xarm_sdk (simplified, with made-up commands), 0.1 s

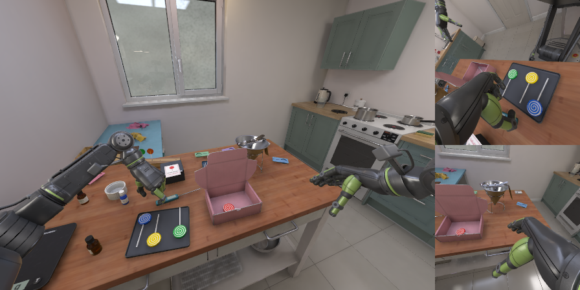R 449 -272 193, 4 50 -87, 100 -8 0, 96, tips 15 -12 123, 21 106 124, 4 106 125, -13 107 122, -28 104 102. L 482 263 95, 4 8 -100, 32 94 9, 34, tips 16 -13 110, 15 -81 112, 6 -44 74, -10 -40 66, -21 -39 59. Base. Camera 113 6 520, 88 6 -47, 7 -100 0
right.set_servo_cartesian([448.8, -271.6, 192.7, -179.8, -30.1, 85.0])
right.set_gripper_position(850)
right.move_thumb(15.0, -12.1, 123.1)
right.move_index(21.1, 105.7, 124.2)
right.move_middle(4.0, 106.4, 125.3)
right.move_ring(-12.5, 106.7, 121.6)
right.move_little(-28.2, 104.4, 102.2)
left.set_servo_cartesian([482.1, 263.4, 94.8, 174.8, 0.8, 161.1])
left.set_gripper_position(305)
left.move_thumb(15.5, -13.2, 110.5)
left.move_index(15.4, -81.3, 111.7)
left.move_middle(6.1, -43.9, 73.8)
left.move_ring(-9.7, -40.5, 65.7)
left.move_little(-21.4, -39.4, 59.5)
base.move(0.0, 0.0, 0.0)

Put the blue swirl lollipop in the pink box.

right.set_servo_cartesian([448.7, -271.5, 192.8, -179.7, -30.1, 85.1])
right.move_thumb(14.9, -12.0, 123.1)
right.move_index(21.1, 105.6, 124.3)
right.move_ring(-12.6, 106.7, 121.6)
right.move_little(-28.2, 104.3, 102.2)
left.set_servo_cartesian([483.6, 300.5, 75.9, 174.0, 0.2, 152.1])
left.set_gripper_position(307)
left.move_thumb(15.4, -13.1, 110.4)
left.move_index(15.1, -82.1, 112.2)
left.move_middle(6.1, -44.0, 73.5)
left.move_ring(-9.8, -40.5, 65.9)
left.move_little(-21.2, -39.4, 59.5)
